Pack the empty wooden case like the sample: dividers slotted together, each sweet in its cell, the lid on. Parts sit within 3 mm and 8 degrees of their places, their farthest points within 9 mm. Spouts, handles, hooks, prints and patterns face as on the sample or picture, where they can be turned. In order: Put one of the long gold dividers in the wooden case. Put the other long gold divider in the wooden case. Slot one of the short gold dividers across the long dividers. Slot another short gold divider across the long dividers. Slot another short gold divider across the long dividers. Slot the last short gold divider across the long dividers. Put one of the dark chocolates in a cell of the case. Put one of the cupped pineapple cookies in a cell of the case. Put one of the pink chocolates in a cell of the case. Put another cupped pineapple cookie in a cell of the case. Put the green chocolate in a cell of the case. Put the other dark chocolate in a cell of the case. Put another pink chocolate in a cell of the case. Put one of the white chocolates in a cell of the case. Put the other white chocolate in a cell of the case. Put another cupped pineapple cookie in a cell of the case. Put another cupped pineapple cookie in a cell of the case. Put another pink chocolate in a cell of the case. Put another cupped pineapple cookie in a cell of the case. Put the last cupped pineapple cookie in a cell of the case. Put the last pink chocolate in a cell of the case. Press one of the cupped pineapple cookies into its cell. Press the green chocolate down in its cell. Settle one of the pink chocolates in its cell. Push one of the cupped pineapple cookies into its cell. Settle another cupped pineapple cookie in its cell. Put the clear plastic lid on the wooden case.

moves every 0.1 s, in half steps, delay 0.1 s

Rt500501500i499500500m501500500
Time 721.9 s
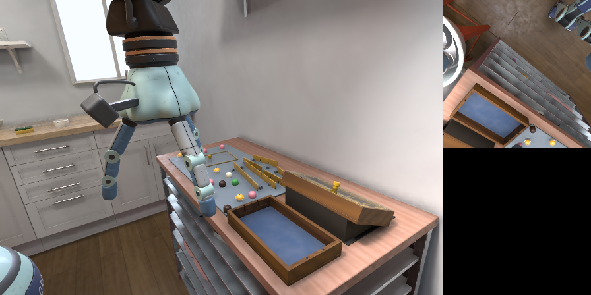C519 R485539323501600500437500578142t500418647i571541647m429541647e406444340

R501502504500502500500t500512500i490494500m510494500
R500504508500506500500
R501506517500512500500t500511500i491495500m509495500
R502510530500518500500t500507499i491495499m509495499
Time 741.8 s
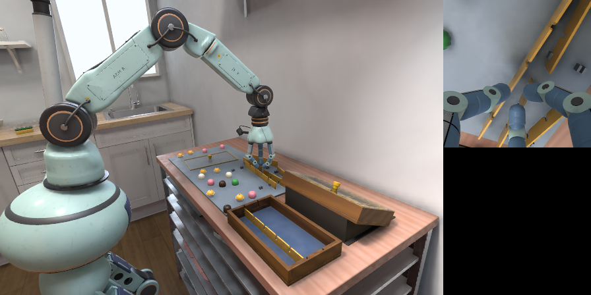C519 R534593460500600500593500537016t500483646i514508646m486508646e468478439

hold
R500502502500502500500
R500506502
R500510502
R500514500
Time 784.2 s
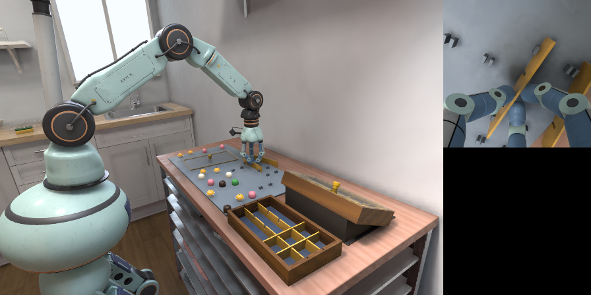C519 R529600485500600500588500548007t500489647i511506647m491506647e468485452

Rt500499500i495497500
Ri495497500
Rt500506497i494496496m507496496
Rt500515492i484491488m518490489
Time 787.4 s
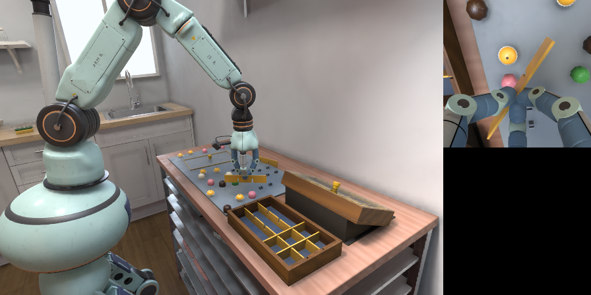C519 R517587422500600500509500600000t500491646i505504646m495504645e457462421

R514500419500464500500
R516500421500464500500
R520500420500462500500
R524500420500462500500
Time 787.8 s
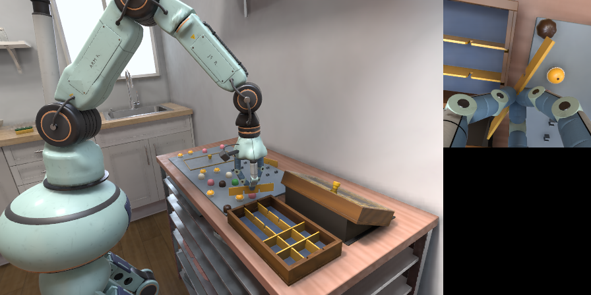C519 R520587406500600500484500599000t500491646i505504646m495504645e459463415

R528502421498464500500
R530504423498466500500
R526508435500474500500
R523510448500482500500
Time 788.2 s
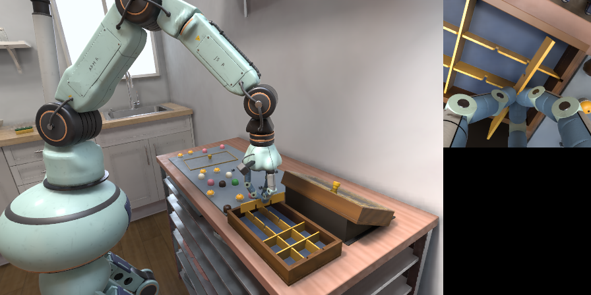C519 R526588389500600500459500591000t500491646i505504646m495504645e463467407

R517512464498490500500
R509514479
R503508492500500498500
hold
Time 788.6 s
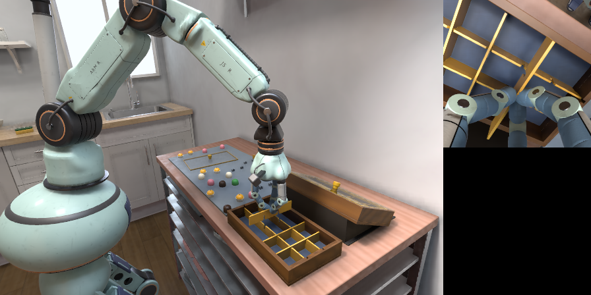C519 R529590382500600500453500588000t500491646i505504646m495504645e466471403

hold
R502502502500500498500
R502506500500500496500
hold
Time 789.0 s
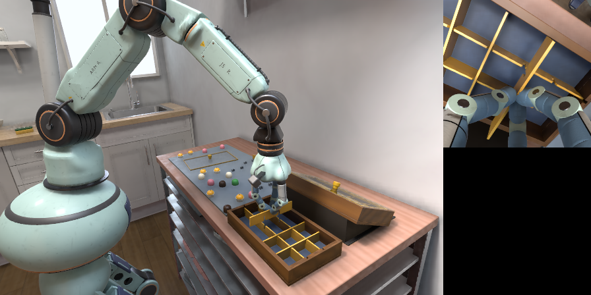C519 R530591382501600500453500589000t500491646i505504646m495504645e466471402

hold
hold
R500504502
R500508500
R500510500
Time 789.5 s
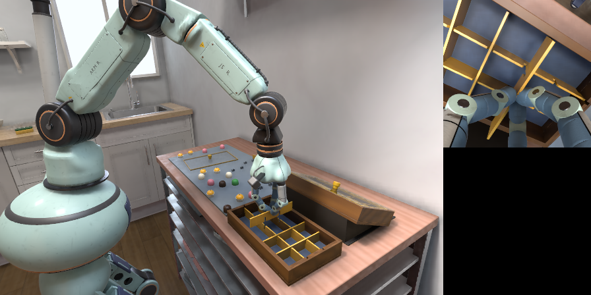C519 R530591382502600500454501589000t500491646i505504646m495504645e466471402

R500510500
R500510500
R500510500
R500510500
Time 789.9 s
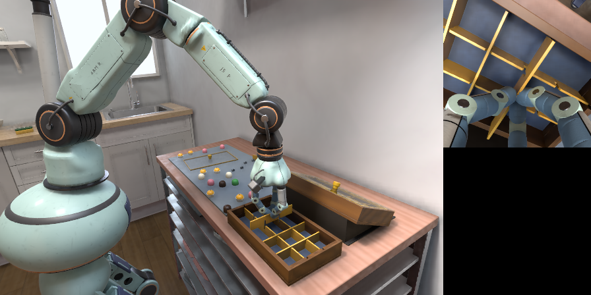C519 R530594382502600500454501589000t500491646i505504646m495504645e467472402

R500512500
R500512500
R500512500
R500512500
